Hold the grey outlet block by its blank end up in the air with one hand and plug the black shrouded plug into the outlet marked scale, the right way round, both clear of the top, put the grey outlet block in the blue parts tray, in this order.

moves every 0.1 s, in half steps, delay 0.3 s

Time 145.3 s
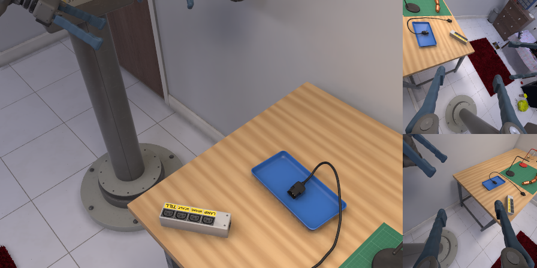C545 R431658500579561499513482403124e321671473 L471654528486569429403477497124e526677593

hold
R501502496 L503502497499502502500
R503506493 L508506493499504504500
R507512482500502503500 L521516484500508510500e496536530
R512522469503504505500 L536526472499512514500e494550552
R518532453504508508500 L554538459496516520500e485570560
R524542439504510508460 L570550446495520525500
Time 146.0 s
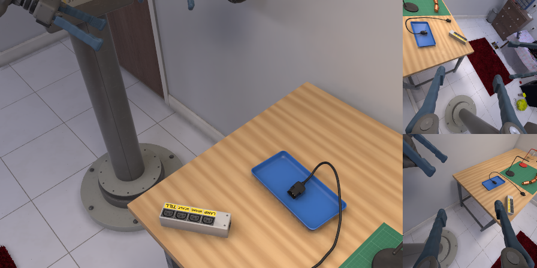C545 R432658500579561499513482403124e321671474 L472655527484569429403475498124e525679593

R527548429502510510460 L580560439495518525500
R528550425502510510470 L586564436494516523460
R529552423502512510500 L586566436494510521460e467550512
R530554422502512510500 L586568436495508519460e472538500
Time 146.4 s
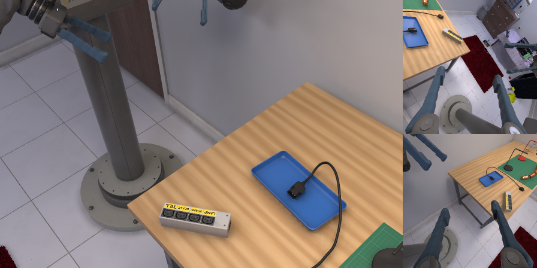C545 R435664491576565497510484402095e321672474 L482662519467565431408463509124e523690602

R530556422502512510500 L587568434496502515500e478526492
R530556422502512510500 L589570435496498512500e483516486
R532556423502512507500 L589568435495494509460e485512483
R532556420502512507500 L589570435497490507460e486510479
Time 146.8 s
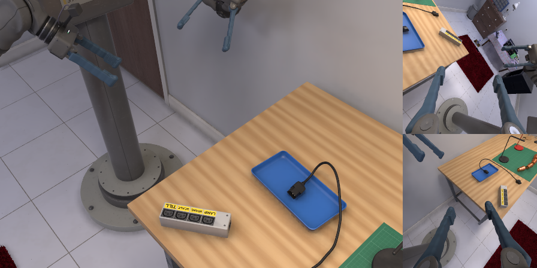C545 R440674477572570494504487401078e324674474 L498674508453557433414451518119e517700605

R533558421501512508500 L589570435496486505470e485508475
R533558421501514508500 L587572434496482502500
R533560421501514508500 L589572435496476499500
R533562421501514506500 L589572435495472496500
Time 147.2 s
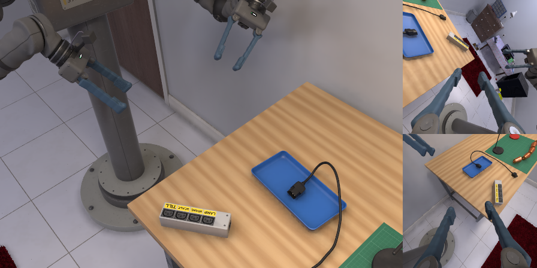C545 R446684463567573491498489401078e328676474 L514687496452552430418446516041e514702602

R533564421501512506500 L589572435495466493500e468520469
R535566422501512506500 L590574434492462491500e461524466
R533564424501512506500 L586572436493458489500e454530465
R534562427499512504500 L585570440492456488500e453528469
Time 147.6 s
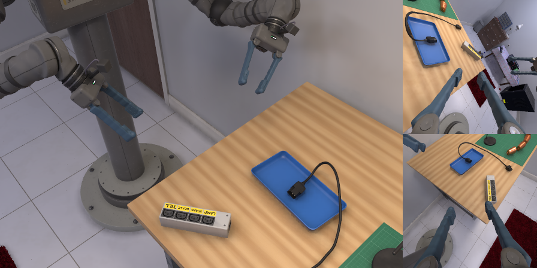C545 R452695448563577487491490401078e335678473 L529700485461550423416446507041e511703598

R531558433497512503500 L577564444493454487500e460526480
R529556439497510503500 L573560448491454485500e461526484
R530554444499510502500 L565554452493454484500e464524487
R529552449499508502500 L561548454490454484500e456522477
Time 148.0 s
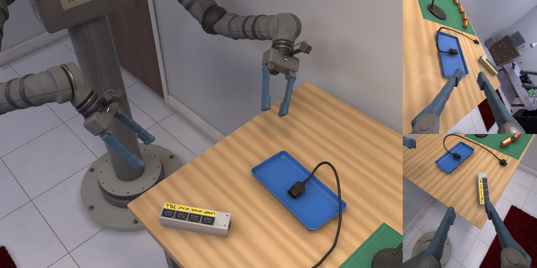C545 R458707435559579483485491402078e344680473 L545713474484548414414450489041e505707591

R528550453499508502500 L558544454490454484500e448520466
R525550456499508502500 L554542456490456484500e439516451
R524548461 L550536458491460482500
R524546468497506500500 L543530460491464485500
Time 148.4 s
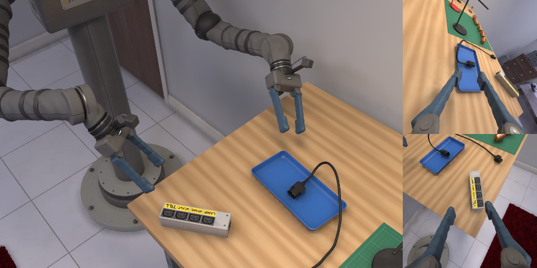C545 R463717425557580480480490403078e353682475 L557724466512544411416457468041e499711588

R520538475 L532522464494474488500
R515532484 L521514471496482492500
R509522492 L512506479
hold
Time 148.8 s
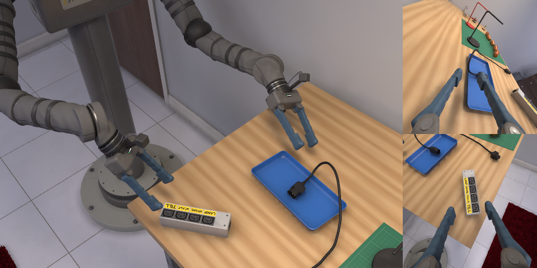C545 R468725418555580478477490403078e361683476 L566732459535537414422461451041e489712580

hold
hold
R503502497 L501498496501498498500
R504508495 L502500491504498498500
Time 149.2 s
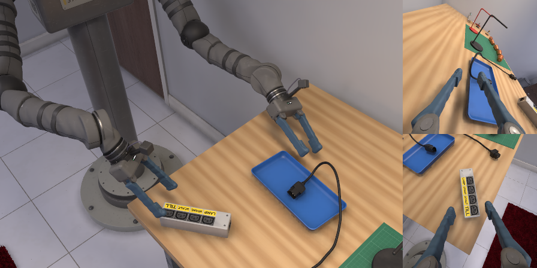C545 R469729417555580477476489404078e364684477 L568733456541535416423463447041e487710574

R511520493 L507504482504498498500
R515532491 L512508476504498498500
R518544491 L516512467
R520550491 L517516463
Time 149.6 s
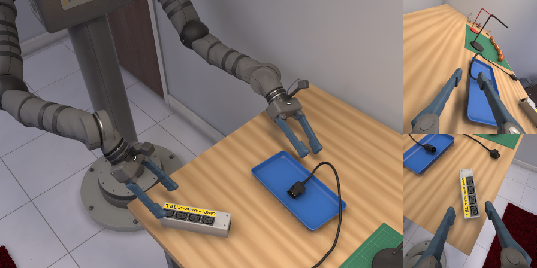C545 R470730416555580477476489404078e365684478 L568733455542536417424464446041e487709573

R522550492 L517514463501500498500
R519546492 L515514469
R513534493500502500500 L512510479
R509522495 L509506486
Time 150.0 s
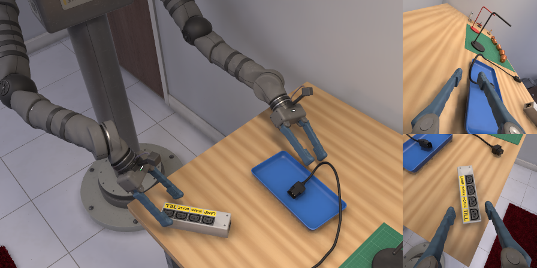C545 R473738414555580477476489404078e370685480 L571735449543536417424466445041e490702568

L505504494
hold
hold
R500500500500500500460 L501498498500500500460
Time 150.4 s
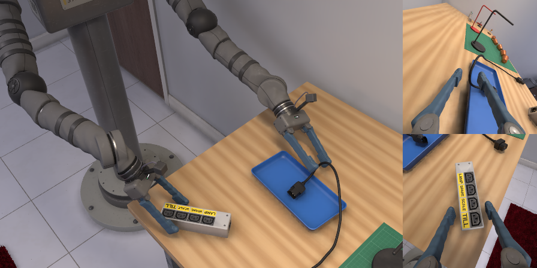C545 R476744413555580477475490404078e376685482 L572737445543536417423466445041e494692562

R500502500500500500460
R500502500500500500460
hold
R500500500500500500460
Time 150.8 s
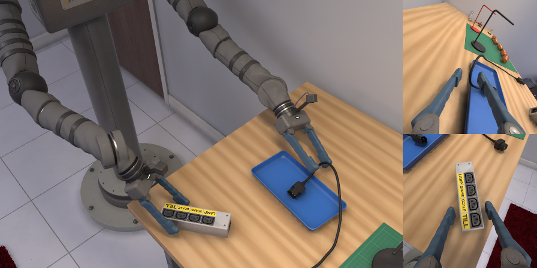C545 R476744413555580477475490404078e376685482 L573737445543537417423466445041e495690562

R500500500500500500460
R500500500500500500490
R500500500500500500490
R500500500500500500490
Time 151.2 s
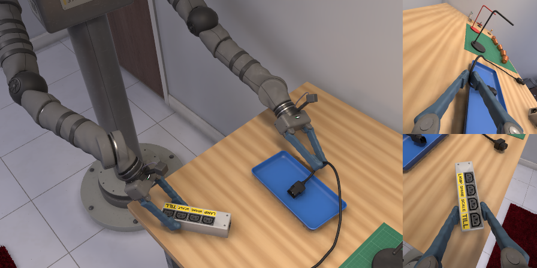C545 R476744413555580477475489404050e376685482 L573737444543536417423466445005e495690561

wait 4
R500496500 L500496500
R502490501 L502486501
R502480504500496500500 L501468506499502502500
R504470511500494500500 L500452516496504502500
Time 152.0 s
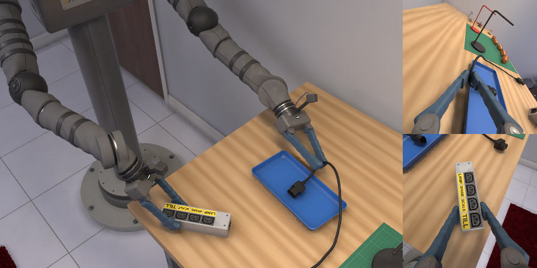C545 R476744413555580477475489404050e376685482 L573737445543537417423466445005e495690562

R507462523500486503500 L499442536492510501500
R513458539500478503500e495490493 L496438556487514500500
R518462554502470504500 L489446576484518500500
R521470563502464504500 L481456590483520502500
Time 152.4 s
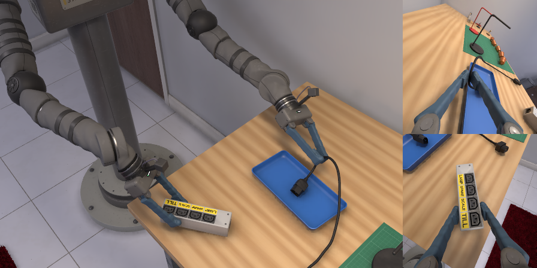C545 R476741414555581478478489403050e376684481 L573731446541536416423465447005e494694564

R523478567502462504500 L476468599486520501500
R523484570500460503500 L474478602489516501500
R523488570502460501500 L472486601492512501500
R523492570502460501500 L471494603494510501500
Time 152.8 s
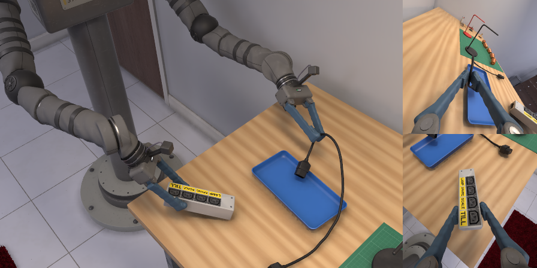C545 R479735424556582489497489401050e375682480 L571722460533530410419461457005e495707579

R523494567503462500500 L471498603498506499500
R521496566501462498500 L468502603501502498500e476540596
R520500565503462497500 L465506600504498498500
R520502565501462496500 L463508599506494499500
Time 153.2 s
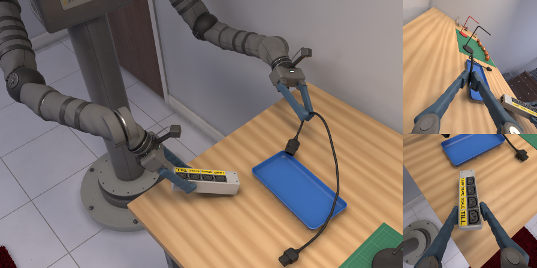C545 R483733436555583503521490403050e377680480 L567720478527526407416459464005e496718599

R521504563502464494500 L463512596508492499500
R519506559502468494500 L462514591511490499500
R515510551502472494500 L467516579514488499500
R513512539501478496500 L472516563511488499500
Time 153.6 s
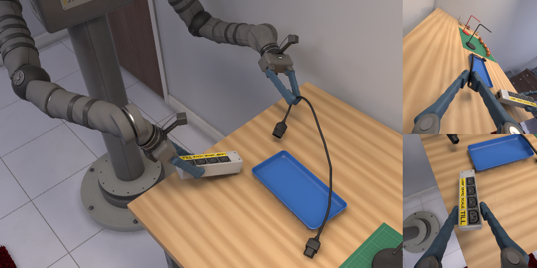C545 R487733448554582517544490411050e381679481 L560721496529529409417461461005e491725616

R508514525503486497500 L482516542508492499500
R504514514501492498500 L488514524506494499500
R501512508
L497504503
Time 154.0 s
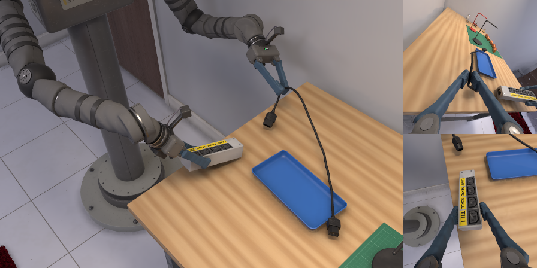C545 R490735457553580527557489419050e384680483 L554724510536535413419465453005e484729628

hold
hold
hold
hold
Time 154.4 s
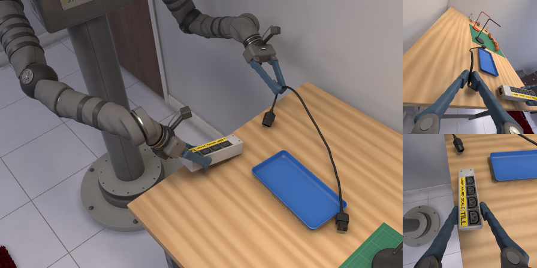C545 R490736458553580529559489420050e385680484 L553725512537537415420466450005e481729630

hold
R497498497500500500500 L497500495500502500500
R494498495504502498500 L493500487
R488498490508504493500 L487500474500504500500
R484498485513506490500 L480502461500506500500
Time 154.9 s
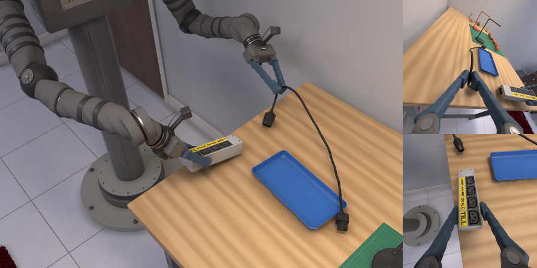C545 R490736458553580529559489420049e385680484 L553725512537537415420466450005e481730630

R478500480516506487500 L475506451500510500500
R476504478517508485500 L472510446500510500500
R475514480519508487500 L473522447500510500500
R478522482517508488500 L475532451500510500500
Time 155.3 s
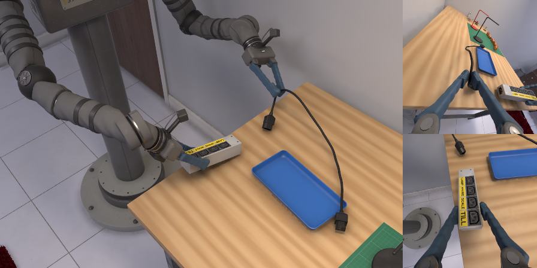C545 R488736457555577531557491419049e383681483 L551726508535537414419466452005e482729627

R483528486512506492500 L483542463
R489532491507504495500 L488546477500504500500
R495526496503502497500 L493538489
R498518499 L498526496
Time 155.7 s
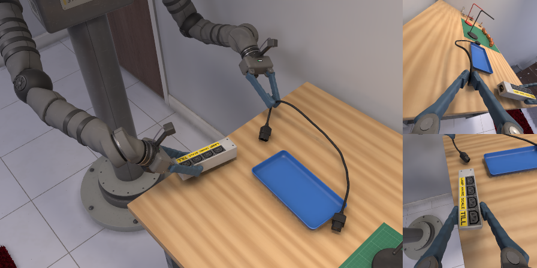C545 R484739453563569536553496415049e380684483 L547729498530537412416466457005e482729622

L500514500
R498506499500500500532 L500508500500500500540
L500504500500500500540
R498504499 L500502500500500500540
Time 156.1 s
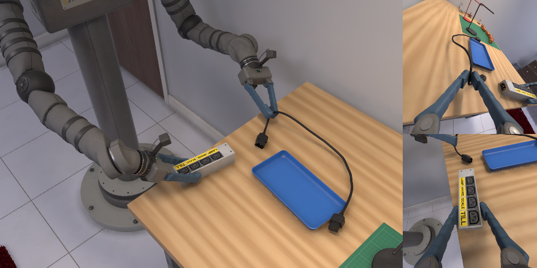C545 R483743452565566537551497414049e381686484 L545736495529537411415466459005e480730620

L500502500500500500540
L500502500500500500540
L500500500500500500540
L500500500500500500521
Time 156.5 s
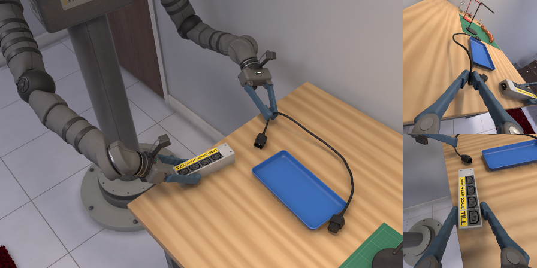C545 R483744452565566537551497414065e381686485 L545737495529536411415466459005e480730620

hold
hold
hold
hold
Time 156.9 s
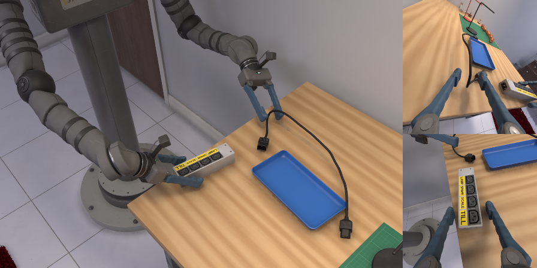C545 R483744452565566537551497414082e381686485 L545737495528536411415466459045e480730620

hold
hold
hold
R497494497 L497496507
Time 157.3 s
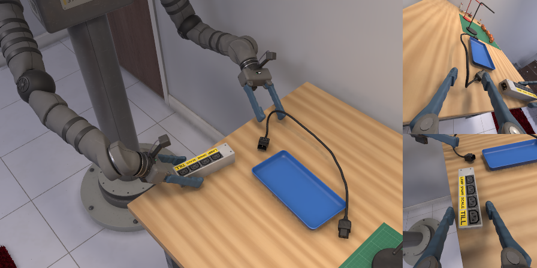C545 R483744452565566537551497414082e381686485 L545737495528536411415466459064e480730620

R489484494 L492490519503502500500
R477466487502502501500 L481480539504506498500e501500537
R465448479500504503500e454500481 L471472551505510497500
R458438476503508505500 L457466553511520493500
R455436473505512507500 L446462544516530490514
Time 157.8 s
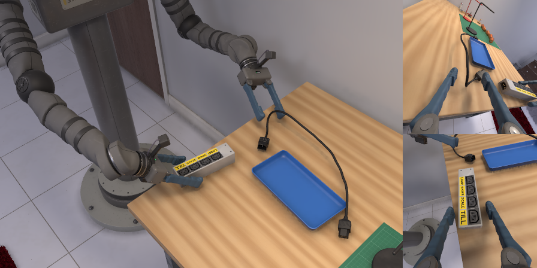C545 R482743451565566537551497414082e380686484 L545736497528537411415466459064e480730622

R461446476507514508500 L443466526520536488500
R468454479505514509500 L444472509520540488500
R476466485505514509500 L448478491519540487500
R480472486505516509500 L451480481520542485500
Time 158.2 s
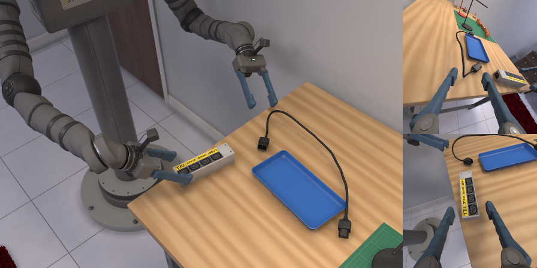C545 R475733447565568535547500412082e371686480 L538731506521541411410472466064e484728632

R483478489507516508500 L452484474518542484500
R484480487507516508500 L456486469517542485500
R488484490505516507500 L457488465515542484500
R488486490505518507500 L459488462514542486500
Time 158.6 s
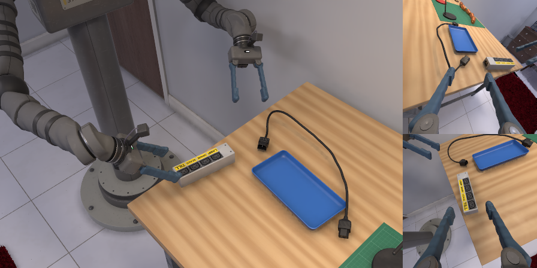C545 R470726444564570531539505408082e364684477 L528726505504551414402483486078e498720635

R489488491505518507500 L459488459513542484500
R491490492505516509500 L460490454513542484500
R491490492505516509500 L459492452511542483500e530462422
R492490494505516507500 L459492449510542485500
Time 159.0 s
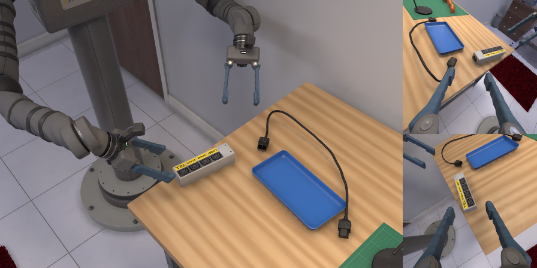C545 R468723442564572526528510405082e361683476 L520724499488560421401494510078e509711628

R492492491505518507500 L459494446510542485500
R493494492505518507500 L459496443510542485500
R495494493505518507500 L460498442508542484500
R494494495505516507500 L460498439507542485500
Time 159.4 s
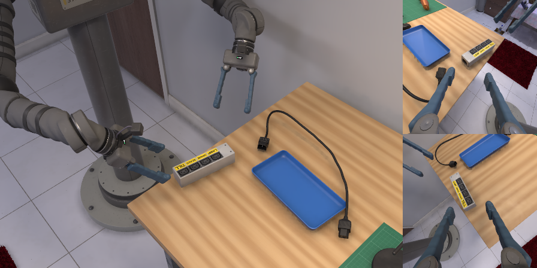C545 R466721441563575522518514403082e359683476 L513723491475567430406502535078e516704615

R494494495505518507500 L459500436507542485500
R492496494505518507500 L459502433506542487500
R494496495503518505500 L457508432506542487500
R495498493503516505500 L459512430506542487500
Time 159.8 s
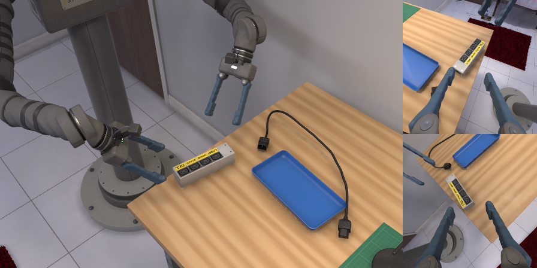C545 R465720440562577518506518402082e357682475 L506722480465573442419508559078e518695598

R497498495505514504500 L461520434506536487500
R497498497505512504500 L464524443504530488500
L473526460503518493500
L483524476501510496500
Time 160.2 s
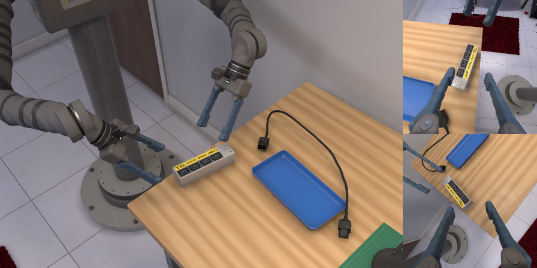C545 R464719438560579513494520402082e356682475 L498724468457578456439511578078e514685578

R500500500500502500500 L493516489
hold
hold
hold
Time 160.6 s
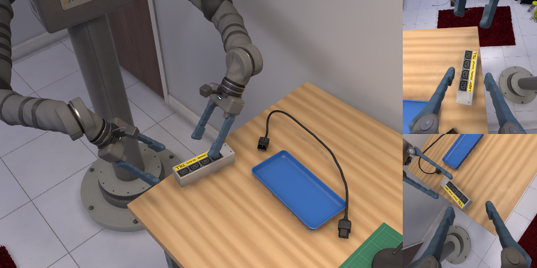C545 R463719438560579511489522403082e355682475 L493728460455582464451511587078e507679565

hold
R500500500 L500506497
L499512494
L495522491
L489532488
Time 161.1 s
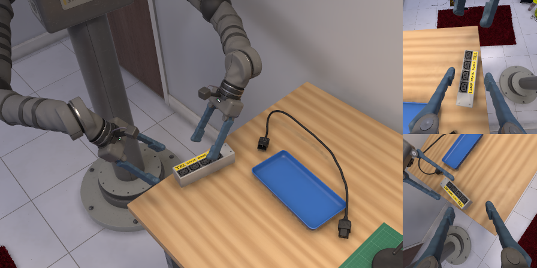C545 R463719438560579511488522403082e355683475 L492729459455582464452512587078e506679565

L483544486497498500500e473524489
L484552485
L484552485
L486544486
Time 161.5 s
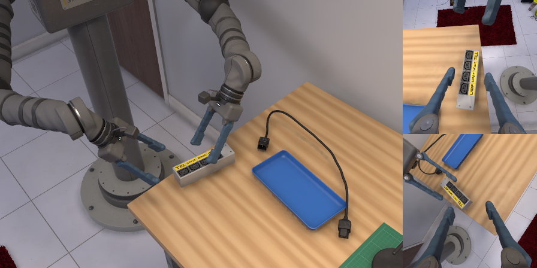C545 R463719438560579511488522403082e355683475 L492732458455582464452511587078e504680563

L488532490
L494522495
L497512497
hold
